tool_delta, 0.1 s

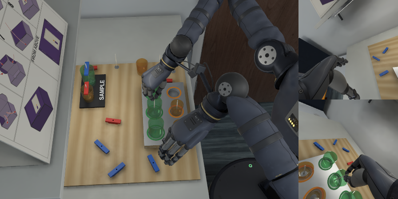R 14 1005 731, -4 100 -3, -85 -5 -52, 0, tips 15 38 124, 16 54 126, 7 44 72, -10 40 65, -22 39 58. L 82 795 426, 0 100 0, 89 0 45, 96, tips 15 12 123, 21 -106 124, 4 -106 125, -13 -107 122, -28 -104 102. Camera 1140, 0 81 58, 100 0 0

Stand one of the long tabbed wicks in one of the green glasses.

R500499506499500500500t500501500i500498499m500500500r500500500l500500500 L500500500
